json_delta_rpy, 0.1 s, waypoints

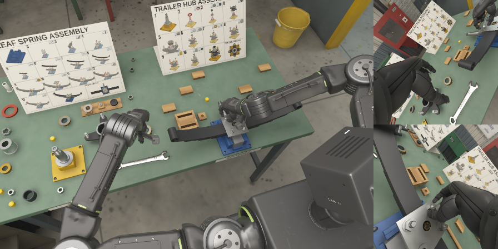R 482 -1 113, 0 -1 -100, 91 42 0, 12, tips 12 22 104, 14 57 106, 6 37 62, -9 35 55, -18 33 50. L 452 311 233, 0 0 -100, -90 43 0, 45, tips 13 0 104, 13 -79 106, 6 -37 62, -8 -34 55, -18 -33 50. Base. Camera 41 323 988, 45 -17 -88, -30 -95 3

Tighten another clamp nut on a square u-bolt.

{"right": {"position": {"x": 0.1, "y": -0.1, "z": 0.1}, "rotation": {"roll": 0.6, "pitch": 0.0, "yaw": 0.0}, "grip": 0.00, "thumb": {"thumb_x": -9.9, "thumb_y": 9.5, "thumb_z": -0.8}, "index": {"index_x": 9.4, "index_y": -8.7, "index_z": -0.9}, "middle": {"middle_x": 0.0, "middle_y": 0.0, "middle_z": -0.8}, "ring": {"ring_x": 0.0, "ring_y": 0.0, "ring_z": -0.8}, "little": {"little_x": 0.3, "little_y": 0.0, "little_z": -0.4}}, "left": {"position": {"x": 0.0, "y": 0.2, "z": -0.1}, "rotation": {"roll": -0.2, "pitch": -0.1, "yaw": 0.3}, "thumb": {"thumb_x": 0.0, "thumb_y": -0.1, "thumb_z": 0.0}, "index": {"index_x": 0.0, "index_y": -0.2, "index_z": 0.0}, "middle": {"middle_x": 0.0, "middle_y": 0.2, "middle_z": -0.7}, "ring": {"ring_x": -0.1, "ring_y": -0.1, "ring_z": -0.7}, "little": {"little_x": 0.2, "little_y": 0.0, "little_z": 0.1}}, "base": {"forward": -0.2, "left": 0.8, "turn_left": 0.0}}
